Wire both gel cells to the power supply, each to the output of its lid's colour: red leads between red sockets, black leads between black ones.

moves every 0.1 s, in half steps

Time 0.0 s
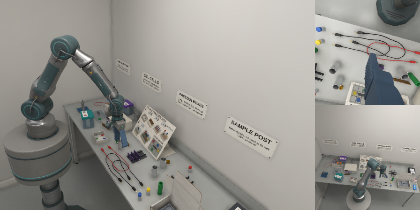C527 R453688496499600500443500582090e389553500

R497498501
E504510
E514535
E527567
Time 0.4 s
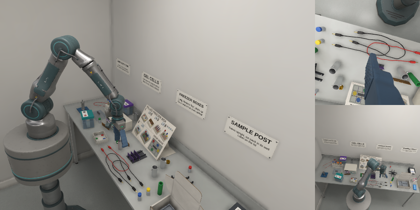C527 R453689496499600500443500582090e389553500

E537592
E540600
E534585
E522554
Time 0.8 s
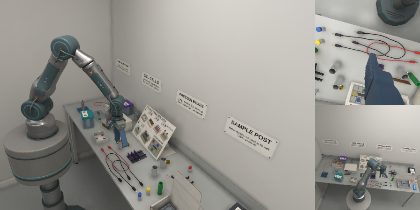C527 R453689496499600500443500582090e389553500

hold
hold
hold
hold
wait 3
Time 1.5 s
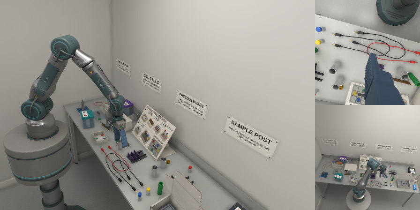C527 R453689496499600500443500582090e389553500

R497508501e502512501
R497524501e502528501
R494540501e504542501
R497548501e507546500
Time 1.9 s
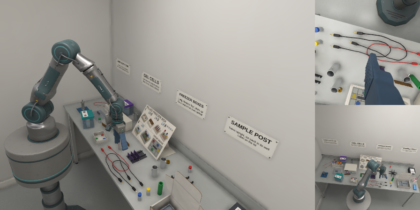C527 R452695496499600500443500582090e390558500

R497548501e507548500
R497544501e504546501
R496538499e502542501
R497532501e499540502
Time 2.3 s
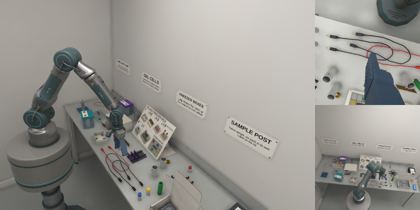C527 R452705496499600500443500582090e390567500

R497520501e492534502
Re494516501
hold
hold
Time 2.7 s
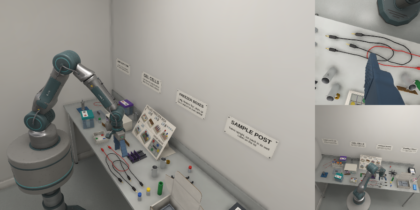C527 R452707496499600500443500582090e389571500

hold
hold
R493492510500502500500
R487484522500506500495
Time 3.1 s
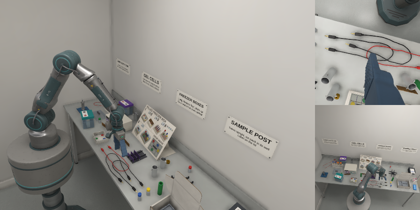C527 R452706497499600500444500583090e389571500

R480470540500512500500
R473458554500516500490
R465448568500518500500
R459444578500522500495
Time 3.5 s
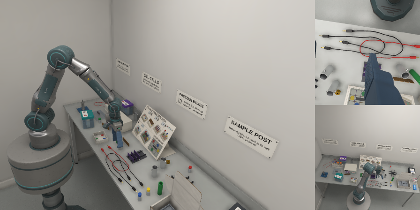C527 R446697510499600499455500589076e380567505

R458440582500524500500
R458440582501522498495
R459440582503522497500
R458438582504522495495
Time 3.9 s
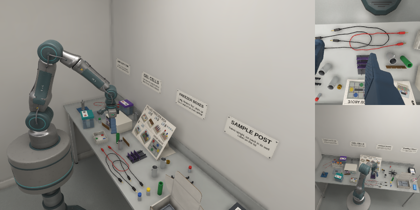C527 R438685527502600499471501596066e366562509

R460438584506522496500
R459440584507522496495
R460440583507522496500
R459438584509522494495
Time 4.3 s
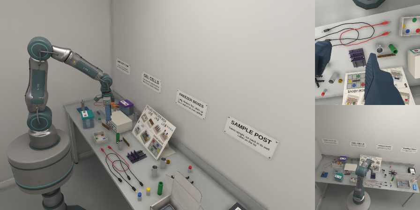C527 R430672545506600502487499599057e353559509

R459438585511522496500
R461438584513522495495
R460440584512520497500
R460438583514520496495
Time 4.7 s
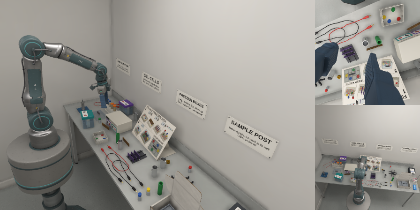C527 R423661561511599507501493600050e344558507

R459438583516522498500
R461438584516522497495
R461438585516522498500
R460438585518522499495
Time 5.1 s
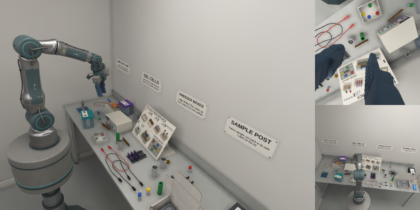C527 R414647581516597516520481596037e340558505

R459438583520522500500
R461436584521522501495
R460436583521522502500
R460440581520522504497
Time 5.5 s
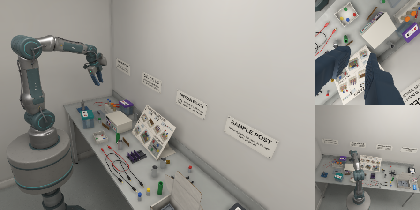C527 R406634599519594526535468588028e340558504

R464446572519518505500
R471454561518516505500
R478466542514512502500
R484476525510506502500
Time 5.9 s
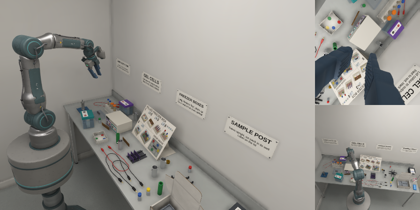C527 R400626611521592533545461580027e340558506

R491486509505502502500
R498494501
hold
hold
hold
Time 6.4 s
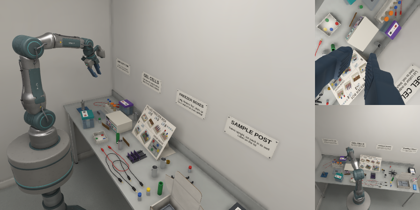C527 R400625613520591535546459579027e340558506

hold
R497496495
hold
R499496494
hold
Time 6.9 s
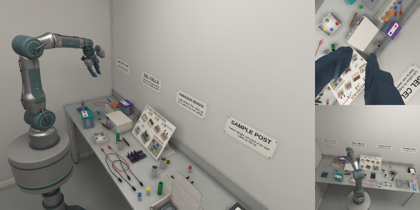C527 R399624612520591535546459579027e340558506

hold
hold
B500502500
B499511500
R497498499 B499524500
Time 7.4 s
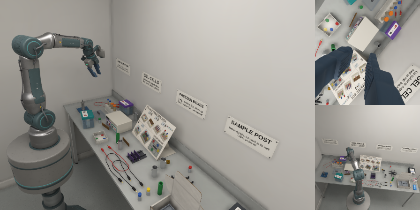C527 R399624612520591536546459579027e339558507

B498536500
B497547500
B497556501
B497561501
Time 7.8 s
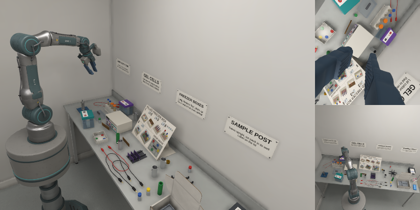C527 R389624626520591536546459579027e327558522

B497564500
B496564500
B496560501
B497554501
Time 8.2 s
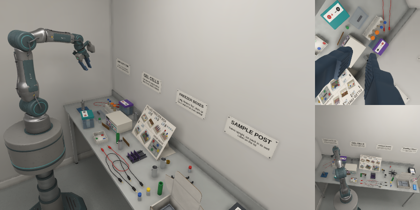C527 R369625650520591535546459579027e311558543

B498546500
B498535500
B499522500
hold
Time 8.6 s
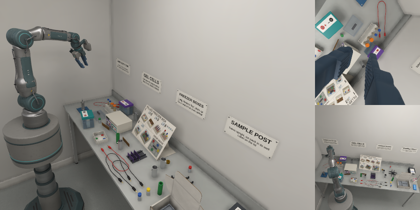C527 R360625662520591535546459579027e301558556

hold
hold
hold
hold
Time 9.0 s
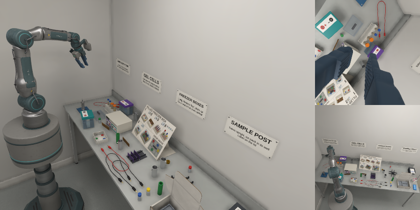C527 R360624662520591535546459579027e301558556

hold
hold
hold
R503508494501500502500
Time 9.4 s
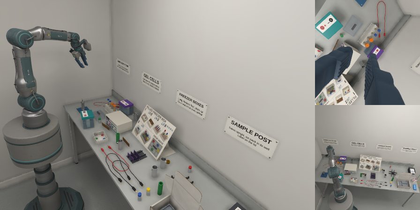C527 R360624662520591535546459579027e301558556

R508522493500498504497
R516544491501498506497
R524562489500498509500
R530580484501498511500
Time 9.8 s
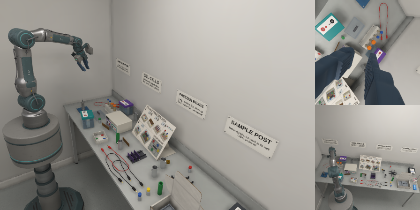C527 R363634661515592536547461580024e303558559

R532590480503498510500
R534596479504500511500
R534594479506500511500
R537596480505502509500
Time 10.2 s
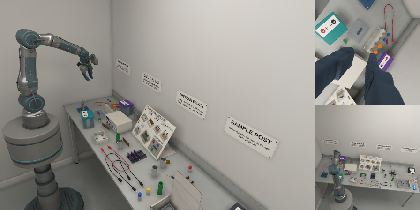C527 R370652658508592538549463579024e309559565

R536596478505504509497
R536596478504504507497
R538594479506506506500
R539594480505506504500
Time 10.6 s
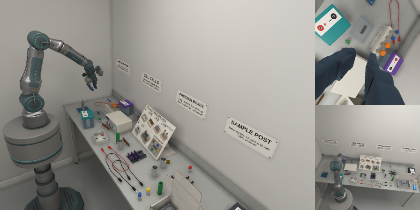C527 R378673654503591541553464577022e320562573

R538596478503506505500
R537596480502508503500
R539596479502508503500
R538596478499508503500
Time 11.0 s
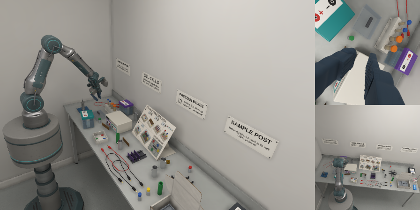C527 R386694650501590544558464573021e335568581

R538596478499508503497
R536596478498508501497
R537596479498506501500
R536596479497504500500
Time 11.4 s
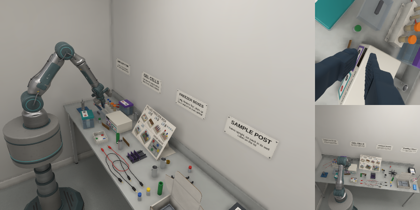C527 R396718645501590543563466570018e351580588

R537594480499504498500
R531592482499504498500
R525588483498504497500
R515576486
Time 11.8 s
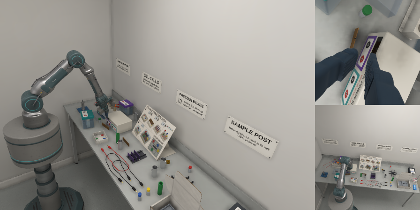C527 R403739641502591541565467569018e365594593

R507562492499502498500
R502542496
R499524498
R499508498
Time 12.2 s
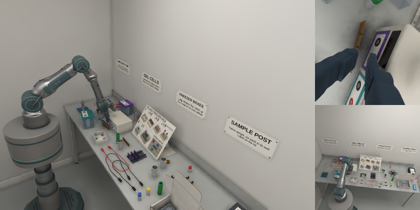C527 R404749640503591541565467568018e371601595

hold
R497498500
hold
hold
R497504500
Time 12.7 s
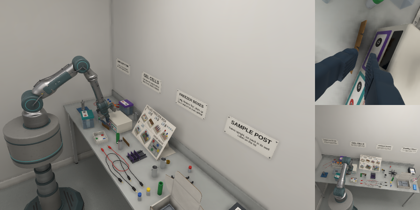C527 R404750640503591541565467568018e371602596

R496514501
R492528503
R492536503
R492538503
